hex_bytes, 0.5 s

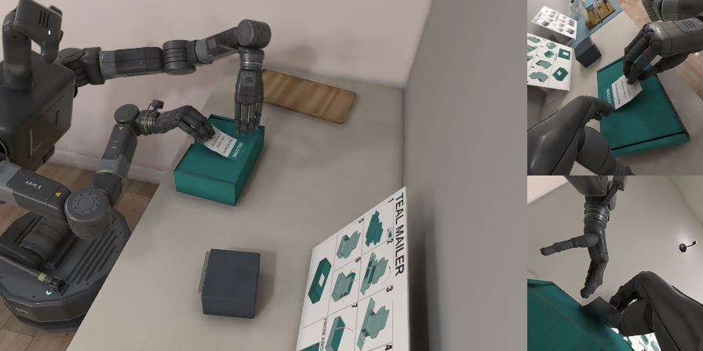R -118 763 906, 84 46 -29, 47 -88 -5, 0, tips 15 42 124, 21 53 125, 5 52 125, -12 52 121, -28 50 109. L -30 759 987, -3 99 12, 5 -11 99, 96, tips 15 12 123, 21 -106 124, 4 -107 126, -13 -106 122, -28 -104 102. Base. Camera 1674, 3 71 70, 100 -4 0

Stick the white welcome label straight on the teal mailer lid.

80F7A880B800800800FFF8008008008008008008008008008008008008008008008067FE808800800800000800800800800800800800800800800800800800800800800800800
